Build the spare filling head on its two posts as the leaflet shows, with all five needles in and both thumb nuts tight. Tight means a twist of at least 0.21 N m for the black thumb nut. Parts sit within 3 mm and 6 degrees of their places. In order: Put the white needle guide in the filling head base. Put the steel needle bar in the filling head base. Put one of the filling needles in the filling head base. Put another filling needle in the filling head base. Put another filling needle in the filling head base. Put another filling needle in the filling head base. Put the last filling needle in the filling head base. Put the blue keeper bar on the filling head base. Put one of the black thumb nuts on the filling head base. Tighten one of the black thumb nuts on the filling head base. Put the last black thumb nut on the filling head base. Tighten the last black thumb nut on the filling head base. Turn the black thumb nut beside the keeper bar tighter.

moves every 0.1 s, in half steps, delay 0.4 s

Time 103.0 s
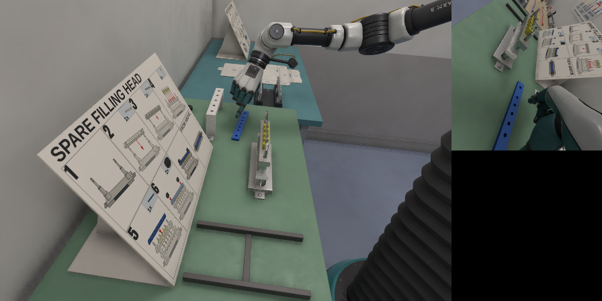C537 R519606456479597509463500407070t515488623i516602625m506543575r490540566l478539560e613545463

R502490499499508498500t500516500i500489501
R502484496499516498500t500514498i500487499
R501478494496526498500t500509492i500489490
R502474493496534498500t500511485i500486482
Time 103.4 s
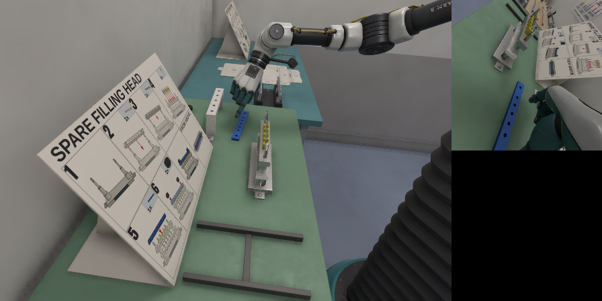C537 R519606456479597509462500407067t515491624i515602625m506543574r490540566l478539560e614545463

R502472493495538497500t500510486i501489485
R501470492495540497500t501512490i501490492
R499470493493540498500t500505496i500498498
R499470493493538498500t500505498i500498500
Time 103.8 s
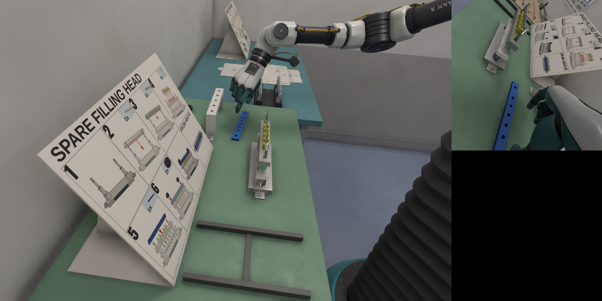C537 R519603455482598510448499415037t516510617i515581616m506543574r490540566l478539560e617544467

R501470492493538498500t500501499i500499500
R499468490495540497500t501503499i501496499m500500498r500500498l501501498
R501470492495540497500t501505499i501494498m500500497r500500497
R499468493493540498500t500499500i500499500m500500501r500500501l500500501
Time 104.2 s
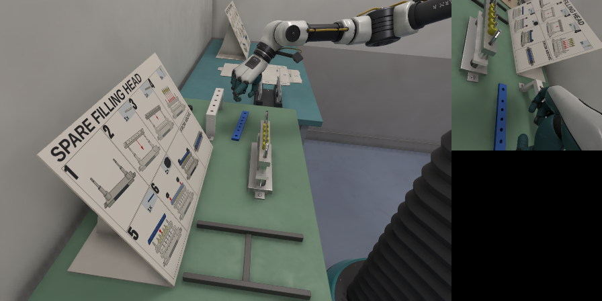C537 R519598454487599510427497432024t516520607i516574607m506543574r490540566l478539560e621540472

R499470493493540498500t500501500i500498500m500500501r500500501l500500501
R499470493493540498500t500499501i500502501m500500502r500500502l500500501
R499472493495540497500i500501501
R499470493495540497500
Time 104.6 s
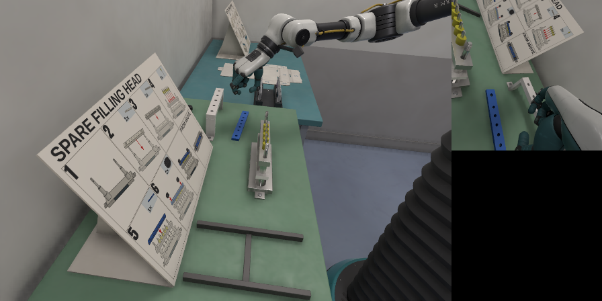C537 R519592453491599508411496454018t517523606i517569606m506543572r490540564l479539558e623538474

R501470492495540497500
R501470492495540497500
R499478493495540497500
R499494493495538497500
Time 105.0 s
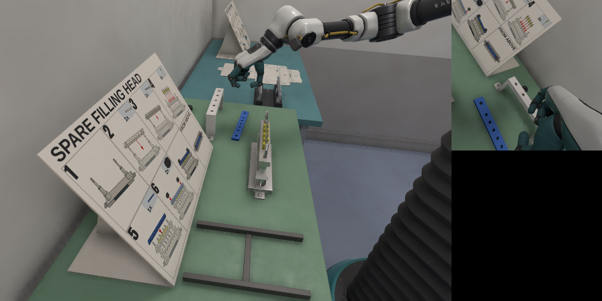C537 R518587452495600506402496480019t517523607i517571608m506543574r490540566l478539559e623539473

R501524494495536497500
R501552494495528497500
R501576494496520498500
R500586497500512500500
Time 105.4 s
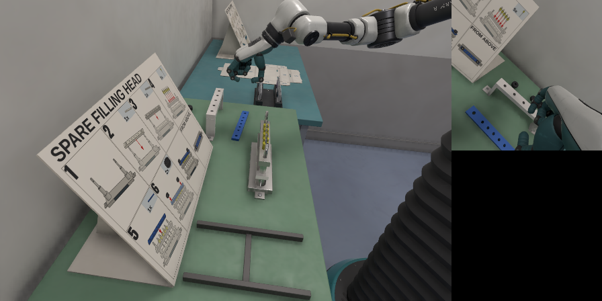C537 R518583450498600502400498508020t517523607i517571608m506543574r490540566l479539559e621545469

R502586499
R503578497
R503560497
R502538499
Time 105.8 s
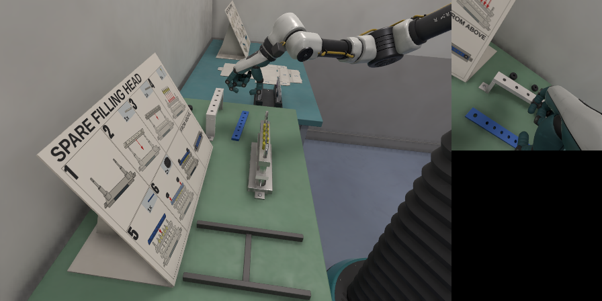C537 R518597450500600500403500523020t517523607i517571608m506543574r490540566l479539559e622556459

R502516499
hold
hold
R502512499
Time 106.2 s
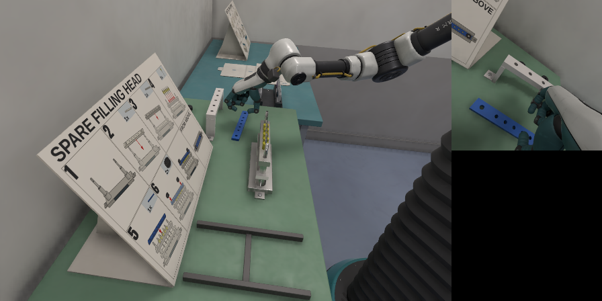C537 R518610450500600500403500524020t517523607i517571608m506543574r490540566l479539559e623562452

R502528499
R502542499
R502542499500498500500
R502534499
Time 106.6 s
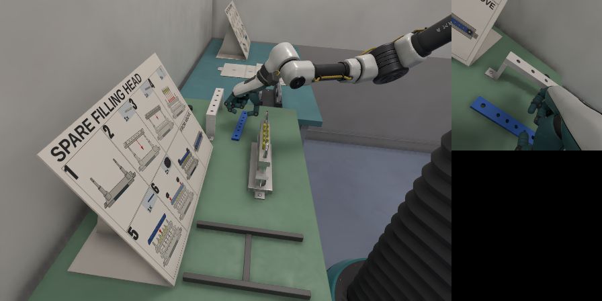C537 R518612450500600500403500524020t517523607i517571608m506543574r490540566l478539559e623563452

R503524497
R502512499
R502502499
hold
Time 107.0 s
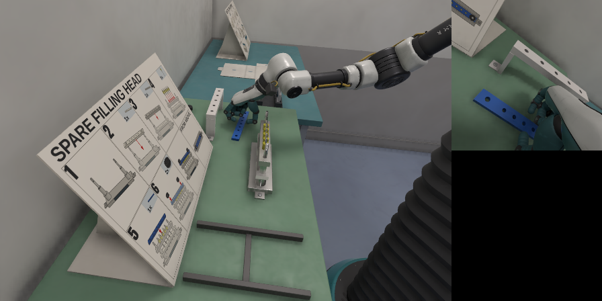C537 R518620450500600500403500523020t517523607i517571608m506543574r490540566l479539559e623565448

hold
Rt500505500i500495501
hold
hold
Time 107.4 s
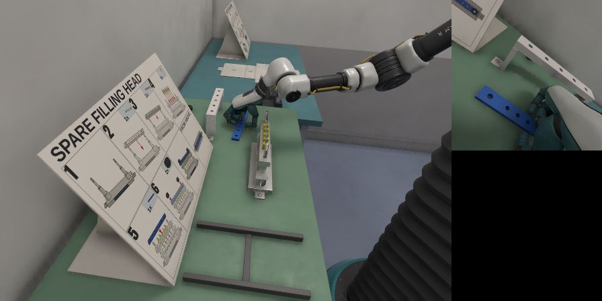C537 R518621450500600500403500523019t517523607i517571607m506543574r490540566l479539559e623566447

Rt501502500i501495500
Rt501502500i501495500
Rt501502500i501495500
Rt500500499i500499499
Rt500504498i500496498m500500497r500500497l500500498
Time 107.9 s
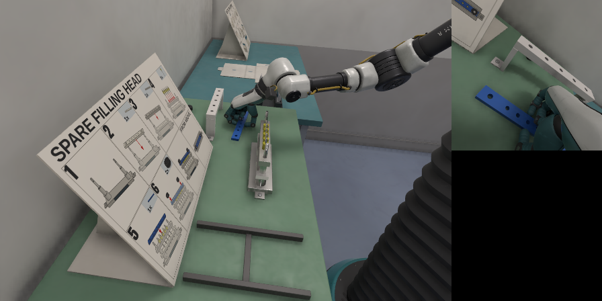C537 R518621450500600500403500523012t517527607i517565608m506543574r490540566l479539559e623566447

Rt500508496i501493496l501500497
Rm500500497r500500497
R504490499t501509497i502490497m500500497r500500497l501501498
R502470499m500500497r500500497l501500498
R501444494m500500497r500500497l500500498
